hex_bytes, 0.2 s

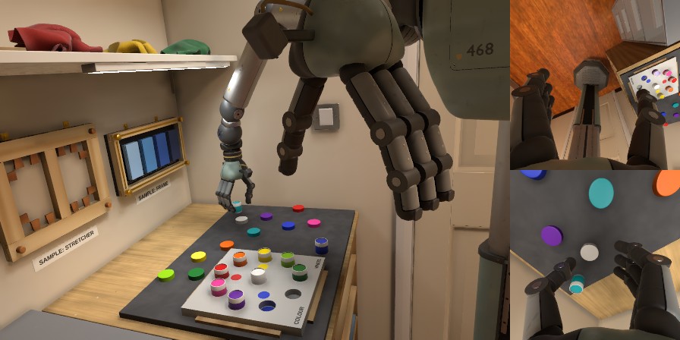R -92 404 1082, 1 100 -1, -79 0 -62, 59, tips 0 -39 145, 23 37 146, 0 38 147, -23 37 146. L 71 93 302, 0 100 0, -60 0 80, 126, tips 0 76 145, 23 -74 147, 0 -74 147, -23 -74 147. Base. Camera 1357, -3 27 96, 100 9 0

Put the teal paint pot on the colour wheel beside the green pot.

5EB6D48057FE80081B886800800800800800800800800800800800800800800800800800800000800800800800800800800800800800800800800800800
